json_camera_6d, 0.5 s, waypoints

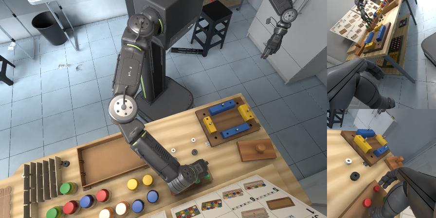R 137 256 747, 2 44 90, 89 -43 19, 50, tips 13 8 104, 20 71 106, 5 71 105, -8 34 55, -18 33 50. L 593 -327 1010, 2 44 90, 44 -81 38, 50, tips 13 -8 105, 20 -71 105, 5 -70 106, -8 -34 55, -18 -33 50. Base. Camera 845, -1 -44 -90
{"right": {"position": [0.137, 0.256, 0.747], "rotation": [-0.465, -0.792, 0.395, 0.885, -0.426, 0.187], "gripper": 0.050, "thumb": [0.013, 0.008, 0.104], "index": [0.020, 0.071, 0.106], "middle": [0.005, 0.071, 0.105], "ring": [-0.008, 0.034, 0.055], "little": [-0.018, 0.033, 0.050]}, "left": {"position": [0.593, -0.327, 1.010], "rotation": [-0.899, -0.387, 0.206, 0.439, -0.812, 0.385], "gripper": 0.050, "thumb": [0.013, -0.008, 0.105], "index": [0.020, -0.071, 0.105], "middle": [0.005, -0.070, 0.106], "ring": [-0.008, -0.034, 0.055], "little": [-0.018, -0.033, 0.050]}, "base": [0.000, 0.000, 0.000]}

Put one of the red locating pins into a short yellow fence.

{"right": {"position": [0.133, 0.260, 0.744], "rotation": [-0.467, -0.793, 0.390, 0.884, -0.425, 0.194], "gripper": 0.051, "thumb": [0.013, 0.008, 0.104], "index": [0.020, 0.071, 0.106], "middle": [0.005, 0.071, 0.105], "ring": [-0.009, 0.034, 0.055], "little": [-0.018, 0.032, 0.050]}, "left": {"position": [0.594, -0.327, 1.010], "rotation": [-0.898, -0.388, 0.206, 0.439, -0.812, 0.385], "gripper": 0.051, "thumb": [0.013, -0.008, 0.105], "index": [0.020, -0.070, 0.105], "middle": [0.005, -0.070, 0.106], "ring": [-0.008, -0.034, 0.055], "little": [-0.017, -0.033, 0.050]}, "base": [0.000, 0.000, 0.000]}
